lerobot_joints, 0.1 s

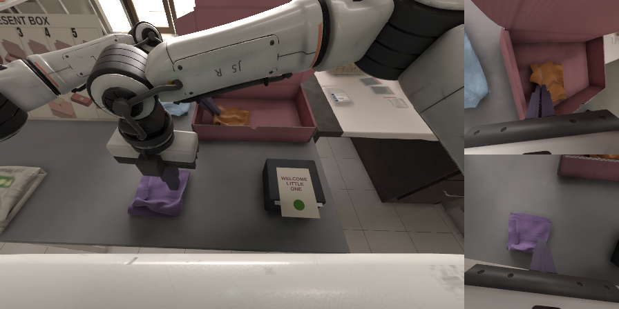R joints 104 -7 -97 95 -78 75 -77, 313 137 858, 0 9 -100, -4 -100 -9, 0. L joints 85 29 -86 69 -69 67 31, 583 56 842, 4 -55 -83, -7 -83 55, 3. Torso joints 263. Base. Head 0 55. Camera 142 0 1221, 57 0 -82, 0 -100 0
{"right_j1.pos": 104.4, "right_j2.pos": -7.5, "right_j3.pos": -96.8, "right_j4.pos": 94.9, "right_j5.pos": -77.5, "right_j6.pos": 75.4, "right_j7.pos": -76.9, "right_grip.pos": 0, "left_j1.pos": 84.8, "left_j2.pos": 29.0, "left_j3.pos": -86.4, "left_j4.pos": 68.7, "left_j5.pos": -68.8, "left_j6.pos": 67.1, "left_j7.pos": 30.8, "left_grip.pos": 2, "t1.pos": 263.2, "forward.pos": 0.0, "left.pos": 0.0, "turn_left.pos": 0.0, "pan.pos": 0.0, "tilt.pos": 55.0}

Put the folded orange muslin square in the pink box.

{"right_j1.pos": 104.3, "right_j2.pos": -7.5, "right_j3.pos": -96.8, "right_j4.pos": 94.9, "right_j5.pos": -77.5, "right_j6.pos": 75.4, "right_j7.pos": -76.9, "right_grip.pos": 1, "left_j1.pos": 84.7, "left_j2.pos": 28.8, "left_j3.pos": -86.4, "left_j4.pos": 68.2, "left_j5.pos": -68.7, "left_j6.pos": 67.1, "left_j7.pos": 30.5, "left_grip.pos": 4, "t1.pos": 263.2, "forward.pos": 0.0, "left.pos": 0.0, "turn_left.pos": 0.0, "pan.pos": 0.0, "tilt.pos": 55.0}
